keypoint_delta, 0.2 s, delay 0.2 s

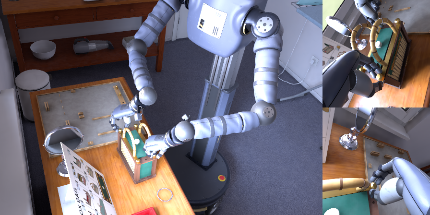R -81 1053 1022, 0 100 0, -99 0 13, 15, tips 13 31 124, 24 60 125, 6 62 125, -10 43 55, -22 42 51. L 70 1054 890, 0 100 0, 95 0 -32, 14, tips 14 -32 124, 24 -64 126, 6 -60 125, -10 -43 56, -22 -42 51. Base. Camera 1202, 6 67 74, 100 -9 0

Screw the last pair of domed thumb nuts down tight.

R499501501503500524502500476t502498500i500504500m500503500r500498506l501498506 L500501500506500503495500498t500502500i499497500m500497500r500500500l501501501 B500500500
